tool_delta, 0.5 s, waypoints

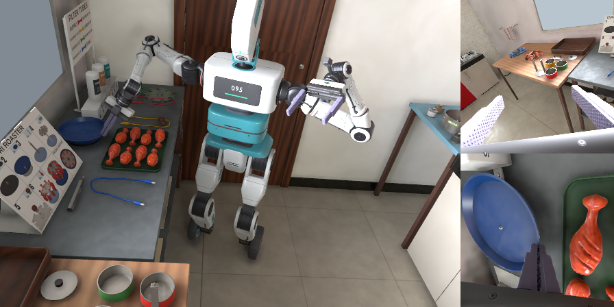R -498 921 1383, -50 83 -24, 86 46 -22, 2. L 321 565 1059, -55 38 -74, -74 19 65, 128. Base. Camera 1793, 6 58 81, 100 -10 0

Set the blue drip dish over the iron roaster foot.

R503505509500500500519 L500500500 B500500500
